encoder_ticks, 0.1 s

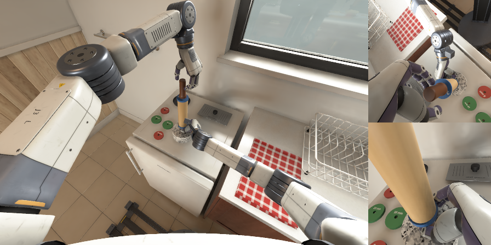R joints 34 18 -62 79 -9 -43 122, 643 1 72, 38 64 -67, 86 -51 0, 21, tips 14 27 124, 24 62 125, 6 64 125, -10 43 56, -22 42 51. L joints 96 -3 -85 35 103 -98 -88, 644 4 368, 24 32 -91, 56 72 41, 40, tips 15 -19 124, 24 -74 125, 6 -74 126, -10 -41 64, -22 -40 58. Torso joints 857. Base. Head 0 49. Camera 128 0 715, 65 0 -76, 0 -100 0
2437,2254,1347,2950,1942,1563,3436,21,14,27,124,24,62,125,6,64,125,-10,43,56,-22,42,51,3141,2015,1084,2448,3216,934,1049,40,15,-19,124,24,-74,125,6,-74,126,-10,-41,64,-22,-40,58,857,0,0,2048,2046,2610

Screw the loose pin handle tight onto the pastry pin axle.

2437,2256,1347,2953,1942,1561,3436,6,14,43,120,23,54,123,7,58,124,-10,43,56,-21,41,51,3145,2060,1070,2522,3206,1022,1425,40,15,-19,124,24,-74,125,6,-74,126,-10,-41,64,-21,-40,60,856,0,0,2048,2045,2610
